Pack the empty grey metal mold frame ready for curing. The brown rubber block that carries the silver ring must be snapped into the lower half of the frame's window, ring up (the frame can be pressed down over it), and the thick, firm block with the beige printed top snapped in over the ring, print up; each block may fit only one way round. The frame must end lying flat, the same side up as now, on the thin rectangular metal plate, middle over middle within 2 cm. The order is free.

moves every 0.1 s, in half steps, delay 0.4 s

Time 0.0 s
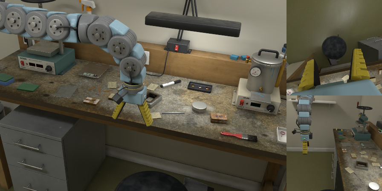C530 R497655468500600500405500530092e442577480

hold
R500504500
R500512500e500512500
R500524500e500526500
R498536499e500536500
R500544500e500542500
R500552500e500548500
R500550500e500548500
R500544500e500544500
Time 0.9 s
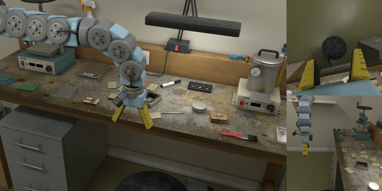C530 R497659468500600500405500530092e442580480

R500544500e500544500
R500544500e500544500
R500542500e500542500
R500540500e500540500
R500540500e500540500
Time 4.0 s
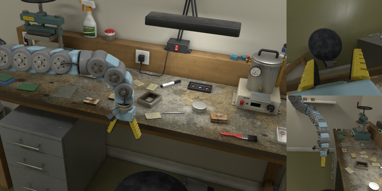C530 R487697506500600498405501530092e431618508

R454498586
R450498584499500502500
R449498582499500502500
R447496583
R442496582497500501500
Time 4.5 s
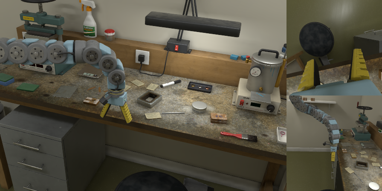C530 R476696531499600496405500530092e422617525

R443496581
R441496580
R439498576499500502500
R440498574
R448496563
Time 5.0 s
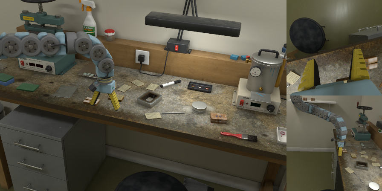C530 R461696554499600495405500531092e410615540

R462498545
R480500524
hold
hold
hold
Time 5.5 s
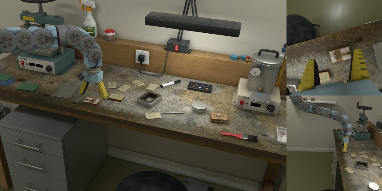C530 R445695575498600494405500530092e398613553

R501522498497500501500
R502542496
R503540495
R501528498
R499518502
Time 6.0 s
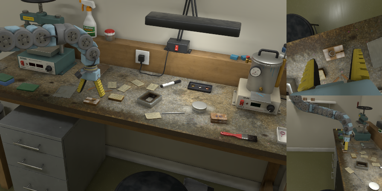C530 R442695578498600494405500530092e396613555

R499512502
hold
hold
R498500499500500500460
R498500499500498500460
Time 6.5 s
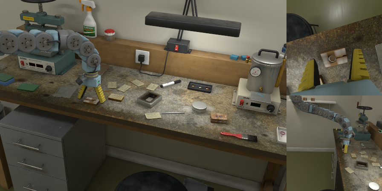C530 R442704577498600492405500530092e398618555

R500500500500500500460
R500500500500500500470
hold
hold
hold
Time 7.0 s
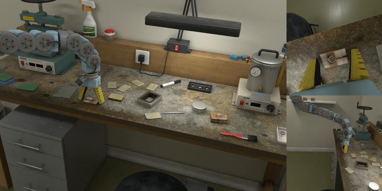C530 R442704577498600493405500530076e398619555

hold
R500492500
R500482500
R500470500
R500462500
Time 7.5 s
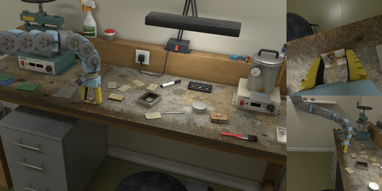C530 R442704578498600493405500530064e398619555

R502458501
R502462501
R500478500
hold
hold
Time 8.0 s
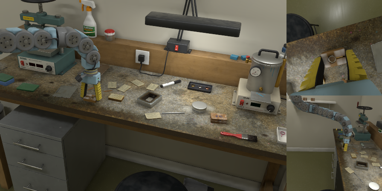C530 R442698577498600493405500530063e397615555

hold
hold
B500495500
B500486500
B500476500
R503498499 B500467500
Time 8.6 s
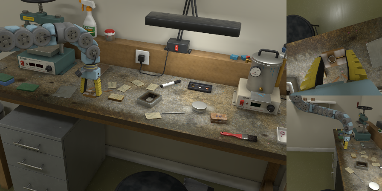C530 R442693577498600493405500530063e396613555

B500459500
B500451500
B500444500
B500440500
B500437500
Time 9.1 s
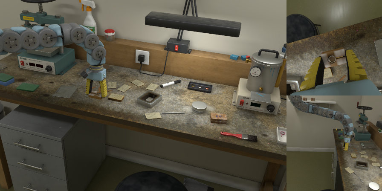C530 R451693575498600493405500530063e405613552

B500434500
B500433500
B500434500
B500437500
B500440500
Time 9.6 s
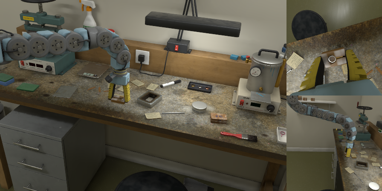C530 R481693565498600493405500530063e435613542

B500445500
B500451500
B500458500
B500466500
B500476500
